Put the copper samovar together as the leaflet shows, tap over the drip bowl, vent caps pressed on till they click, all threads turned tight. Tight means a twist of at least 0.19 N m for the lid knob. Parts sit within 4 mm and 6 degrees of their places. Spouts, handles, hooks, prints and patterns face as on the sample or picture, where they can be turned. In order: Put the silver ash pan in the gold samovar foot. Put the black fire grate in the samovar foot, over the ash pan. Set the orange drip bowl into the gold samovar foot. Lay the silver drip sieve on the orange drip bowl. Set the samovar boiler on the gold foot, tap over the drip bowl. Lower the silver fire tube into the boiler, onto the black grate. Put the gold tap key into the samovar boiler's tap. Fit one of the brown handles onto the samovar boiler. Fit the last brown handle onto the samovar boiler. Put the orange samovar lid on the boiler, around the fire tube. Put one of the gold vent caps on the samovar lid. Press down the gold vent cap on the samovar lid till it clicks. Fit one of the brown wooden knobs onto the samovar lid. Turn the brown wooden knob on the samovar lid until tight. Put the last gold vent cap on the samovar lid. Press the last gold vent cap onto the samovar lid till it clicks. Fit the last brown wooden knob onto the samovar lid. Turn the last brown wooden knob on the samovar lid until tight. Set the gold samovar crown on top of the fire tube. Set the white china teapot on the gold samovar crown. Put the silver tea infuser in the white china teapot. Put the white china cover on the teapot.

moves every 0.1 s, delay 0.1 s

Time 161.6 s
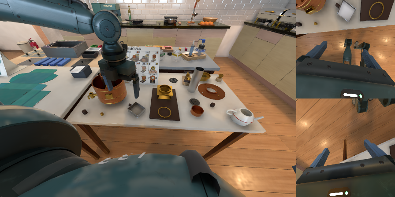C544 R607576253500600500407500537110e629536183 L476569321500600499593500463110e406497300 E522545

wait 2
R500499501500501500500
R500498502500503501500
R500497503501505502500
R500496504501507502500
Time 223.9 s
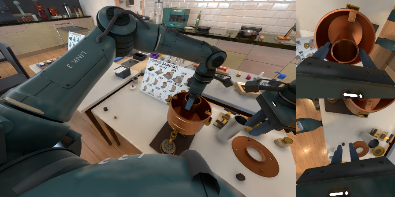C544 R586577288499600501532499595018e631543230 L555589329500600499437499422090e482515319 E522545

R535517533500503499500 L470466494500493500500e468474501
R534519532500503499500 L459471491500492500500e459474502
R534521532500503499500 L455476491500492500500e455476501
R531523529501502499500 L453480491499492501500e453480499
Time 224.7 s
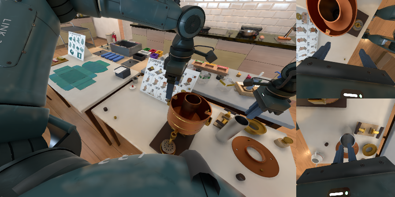C544 R613593313499600500540500592014e628548239 L523566323500600499454499411090e449497317 E522545

R501503501 L450487490500492501500e451496487
L449489490499492501500e450500486
L449491490499492501500e450504484
L452495490499492501500e453509484
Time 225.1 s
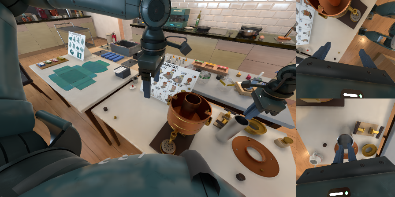C544 R614596314499600500541500591014e628549240 L500560318500600500467500406090e423496310 E522545

L457499491500493501500e458512485
L469505494500495500500e470512489
L481508496499496500500
L491506499
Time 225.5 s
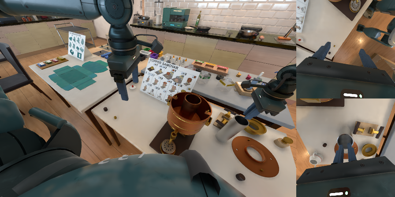C544 R614596314500600500541500591014e628549240 L484560315500600500475500403090e409501305 E522545

hold
L500501500
hold
hold
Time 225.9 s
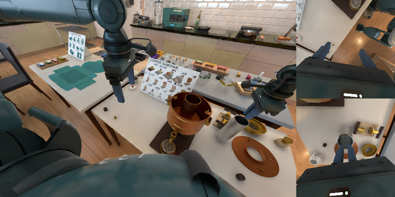C544 R614596314500600500541500591014e628549240 L483561315500600499476499403090e408501305 E522545

hold
L501500501
L501501501
hold
hold
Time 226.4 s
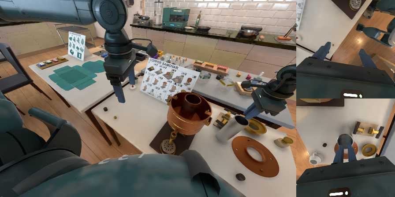C544 R614596314500600500541500591014e628549240 L483561315500600499476499403090e408501305 E522545

hold
R500504500
R499509500
R499516500
R500520500
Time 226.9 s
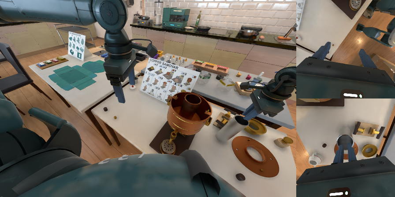C544 R613598314500600500541500591014e628549240 L483562315500600499476499403090e408501305 E522545

R500519500
R500514500
R500510500
R500507500501500500521
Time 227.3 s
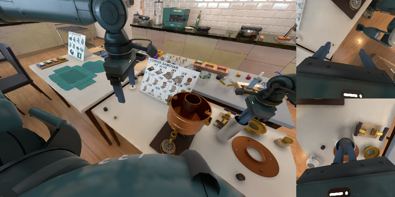C544 R613605314500600500541500591014e627552239 L483561315500600499476499403090e408501305 E522545

R500504500
R500501500500500500500
R500500500
hold
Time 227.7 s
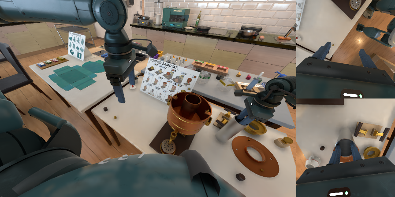C544 R613607314500600501541500591032e627553239 L483561315500600499476499403090e408501305 E522545

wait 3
R500490500
R500478500
R500462501
R499452500
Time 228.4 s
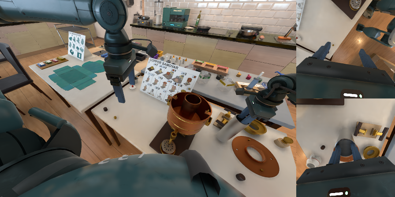C544 R613603313499600500541500591032e627552239 L483561315500600499476499403090e408501305 E522545

R499445500
R498443501500501500500
R495442502501503500500e497470508 Le500500500
R491443503501504500500e496461506
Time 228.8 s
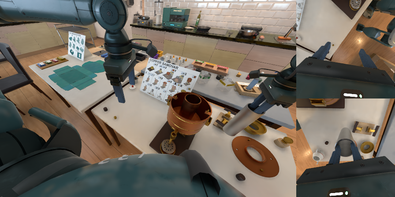C544 R613578314499600500542500591032e627540242 L483561315500600499476499403090e408501305 E522545

R486444504500504500500e492455508
R480447505500504500500e488454510
R473450507500504500500e484455511
R467453509501504500500e480456512
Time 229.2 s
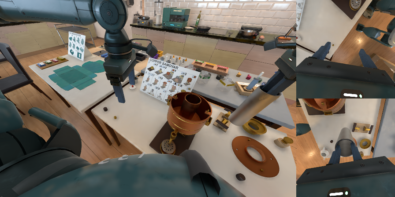C544 R607558315499600500546500589032e624526245 L483561315500600499476499403090e408501305 E522545

R462458511501505499500e475458515
R458463513500505499500e471462516
R454470514500504500500e470471519
R451475514501504500500e470479521
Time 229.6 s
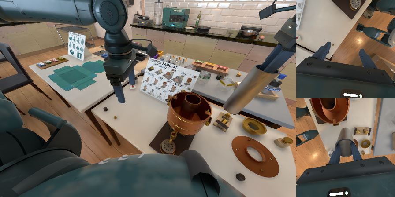C544 R589539320500600500553500585032e611506253 L483562315500600499476499403090e408501305 E522545

R449482514501504500500e469485522 L500500500
R447487515500504500500
R448495514500504500500
R453502513500503500500
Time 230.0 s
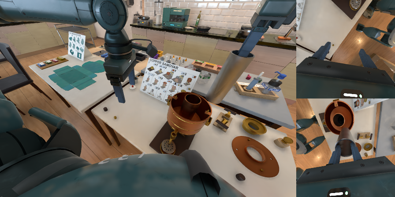C544 R567532326499600500558500582032e597501263 L483561315499600499476499403090e408501305 E522545

R466509509500503500500
R480512506
R492508502
hold
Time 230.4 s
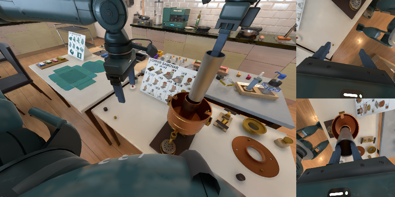C544 R554536330500600500561500580032e591502267 L483561315500600499476499403090e408501305 E522545

hold
R501500500
R500502500
R500504500
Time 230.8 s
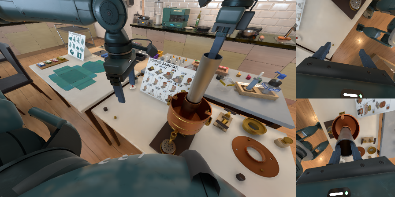C544 R554537330500600500560500580032e592502267 L483561315500600499476499403090e408501305 E522545

R500506500
R500505499
R500503499
R500501500
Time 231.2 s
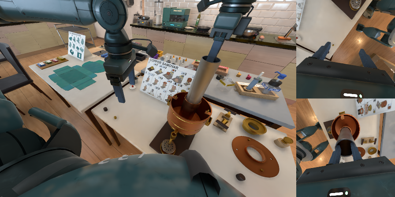C544 R554540330499600500560500580032e593503267 L483561315500600499476499403090e408501305 E522545

hold
hold
hold
R500502500
R500507501
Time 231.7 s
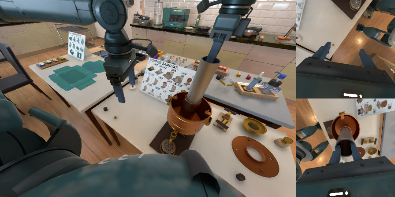C544 R554540330499600500560500580032e593503267 L483561315500600499476499403090e408501305 E522545

R500514501
R500519500
R500528499
R500537499
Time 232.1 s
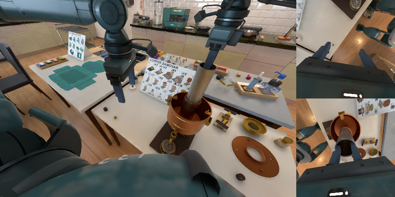C544 R554549330500600500561500580032e595507268 L483561315500600499476499403090e408501305 E522545

R500541499500500500500e509514502
R500541500e507514502
R499541500
R500541499
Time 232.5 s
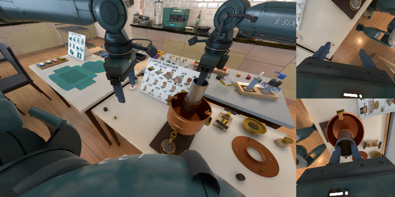C544 R554565330500600500561500580032e598512269 L483561315500600499476499403090e408501305 E522545

R500541499
R500539499
R500532500
R500523500
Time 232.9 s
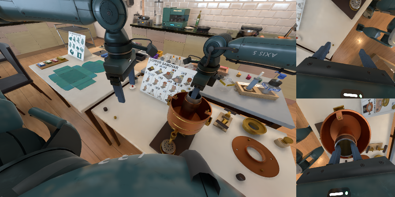C544 R554583330500600500561500579032e600520271 L483561315500600499476499403090e408501305 E522545

R500514499
R500509499
R500506500
R500503500
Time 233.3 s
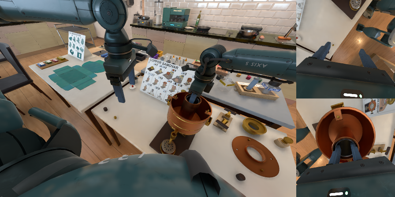C544 R554589330500600500561500579032e601524271 L483561315500600499476499403090e408501305 E522545

R500500500
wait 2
R500500500500500500490
R500500500500500500490
R500500500500500500490
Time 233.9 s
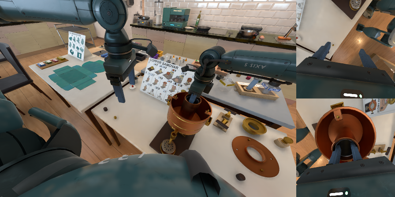C544 R554590330500600500561500579031e601524272 L483561315500600499476499403090e408501305 E522545

hold
R500496500
R500490500
R500483500
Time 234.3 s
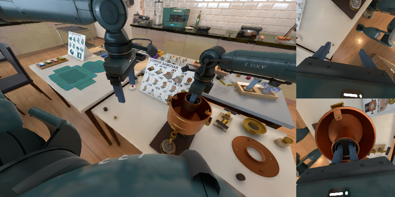C544 R554589330500600500561500579021e601524272 L483561315500600499476499403090e408501305 E522545

R500477500
R508473494
R523472483e519483479
R535477474
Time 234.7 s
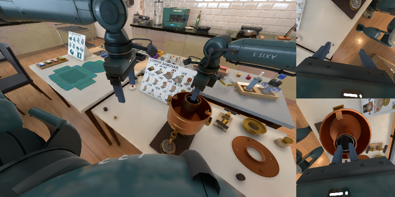C544 R556579328500600501561500579021e605518267 L483561315500600499476499403090e409501305 E522545

R542484469
R544490467
R545493467
R545495467
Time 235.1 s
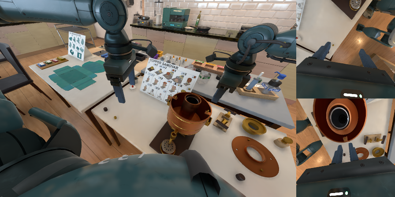C544 R574572315500600501561499579021e619517250 L483562315500600499476499403090e408501305 E522545

R545497466
R545500466e522507454
R545502467e518508454
R544504468e515511456
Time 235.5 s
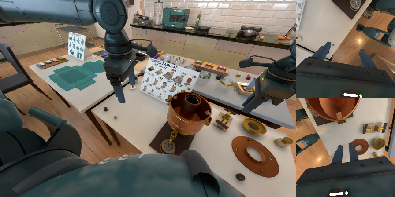C544 R591571303500600501561499579021e627520235 L483562315500600499476499403090e408501305 E522545

R542508469
R534511475
R522514484
R511511492
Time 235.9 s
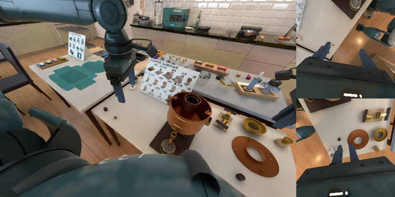C544 R610575290500600501561499579021e632526216 L483561315500600499476499403090e408501305 E522545

hold
hold
hold
R500502500 L500502500
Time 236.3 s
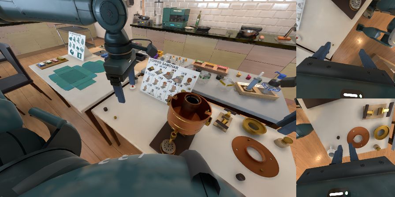C544 R612577288500600501561499579021e633527215 L483562315500600499476499403090e408501305 E522545

R500508500e500507500 L500507500e501506500
R500516500e500514500 L500515500e501514500
R500522500e500520500 L500522500e501520501
R500522500e500520500 L500523500e501521501
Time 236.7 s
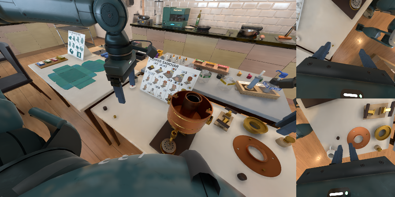C544 R612579288500600501561499579021e633527215 L483563315500600499476499403090e408502305 E522545

R500522500e500520500 L500522500e500521500
R500521500e500521500 L500522500e500521500
R500520500e500521500 L500520500e500520500
R500519500e500519500 L500518500e500519500
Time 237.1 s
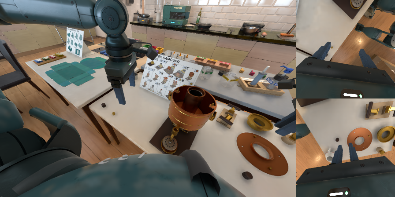C544 R612579288500600501561499579021e633526215 L483563315500600499476499403090e409501306 E522545

R500518500e500518500 L500517500e500518500
R500517500e500518500 L500518500e500518500
R500516500e500518500 L500517500e501518499
R500512500e499516500 L500512500e501517498
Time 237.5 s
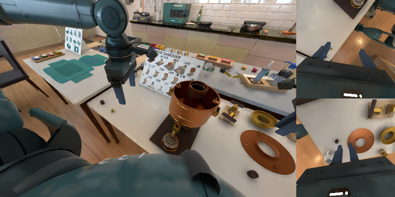C544 R612579288500600501561499579021e633527215 L483563315500600499476499403090e408501306 E522545

hold
hold
hold
hold
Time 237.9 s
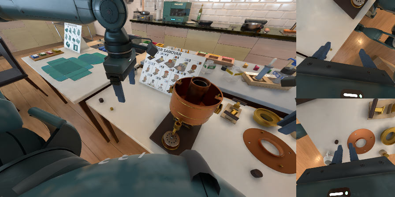C544 R612577288500600501561499579021e632526215 L483561315500600499476499403090e408501305 E522545

hold
B500499502
B500495511
B500487526
B500478542
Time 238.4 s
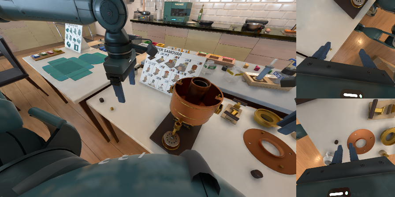C544 R612577288500600501561499579021e634526217 L483561315500600499476499403090e408501303 E522545

B501472553
B501469558
B501470557
B501473551
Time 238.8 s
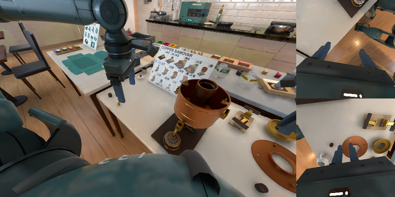C544 R612577288500600501561499579021e632526215 L483561315500600499476499403090e408501305 E522545

B501479540
B500487525
hold
hold
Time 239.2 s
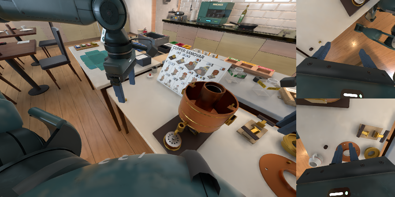C544 R611577288500600500561500579021e632526215 L483561315500600499476499403090e408501305 E522545

hold
hold
hold
hold
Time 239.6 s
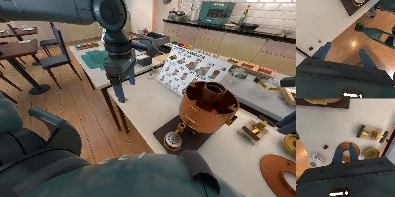C544 R612577288500600501561499579021e632526215 L483561315500600499476499403090e408501305 E522545

R506496498500503500500
R515493494500506500500
R526494490500510500500
R535499486500512500500
